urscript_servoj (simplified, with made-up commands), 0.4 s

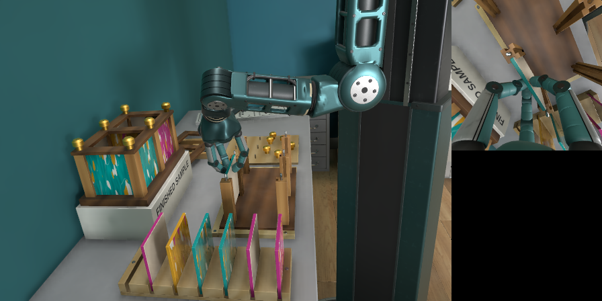R joints 43 -6 108 -48 -92 -114, 197 -257 129, -18 -6 -98, 46 88 -14, 2, tips 0 -7 150, 13 7 152, -5 3 151. Torso joints 833. Base. Camera 747 324 525, -63 -67 -40, -69 72 -11
servoj([0.7582, -0.1039, 1.8924, -0.8339, -1.6117, -1.9952])
rq_move(252)
set_thumb([0.000, -0.007, 0.150])
set_index([0.013, 0.007, 0.152])
set_middle([-0.005, 0.003, 0.151])
set_torso([0.833])
set_base([0.000, 0.000, 0.0000])

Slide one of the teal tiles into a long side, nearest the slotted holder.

servoj([0.7582, -0.1066, 1.8494, -0.8331, -1.5791, -1.9603])
rq_move(255)
set_thumb([0.000, -0.015, 0.151])
set_index([0.012, 0.007, 0.151])
set_middle([-0.010, 0.006, 0.150])
set_base([0.000, 0.000, 0.0001])
